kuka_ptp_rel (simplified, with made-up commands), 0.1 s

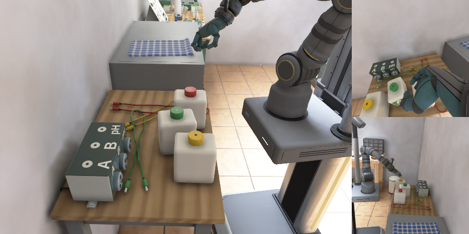R joints 71 -31 23 133 57 72 -5, 354 -50 300, 22 76 -61, 74 -54 -40, 10, tips 15 24 90, 15 56 91, 5 36 62. Torso joints 528. Base. Camera 564 714 591, -13 -81 -57, -99 15 1

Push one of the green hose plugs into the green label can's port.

PTP_REL {A1 -0.11, A2 4.01, A3 4.27, A4 -2.42, A5 0.85, A6 -2.74, A7 -1.58}
GRIP(10.1)
